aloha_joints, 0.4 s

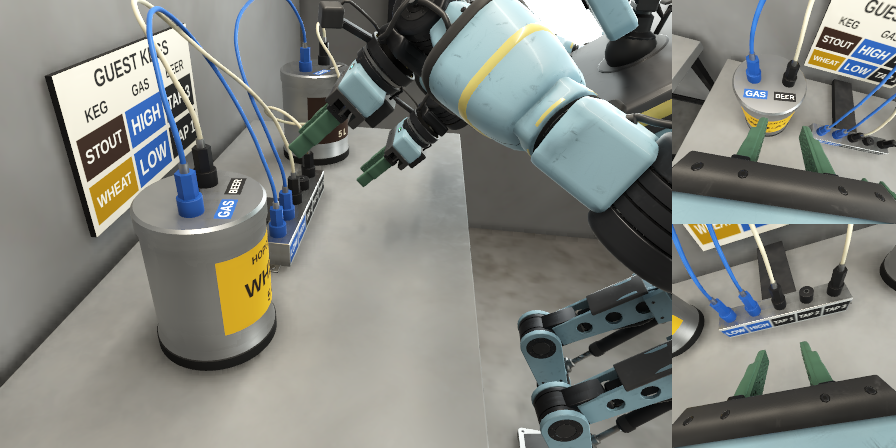R joints 143 14 -107 112 58 -80 106, 559 -8 126, 71 -1 -71, -2 -100 -1, 45. L joints 151 56 -89 107 76 -79 52, 612 289 309, 71 -1 -71, -1 -100 1, 45. Torso joints 286. Base. Camera 481 885 546, 13 -85 -51, -99 -15 1
[2.635, 0.975, -1.554, 1.863, 1.329, -1.372, 0.902, 0.41, 2.504, 0.238, -1.864, 1.947, 1.004, -1.402, 1.850, 0.41, 0.286, 0.000, 0.000, 0.000]

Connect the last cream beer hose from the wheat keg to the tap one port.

[2.639, 0.981, -1.548, 1.874, 1.338, -1.384, 0.904, 0.41, 2.507, 0.238, -1.858, 1.958, 1.012, -1.413, 1.856, 0.41, 0.286, 0.000, 0.000, 0.000]
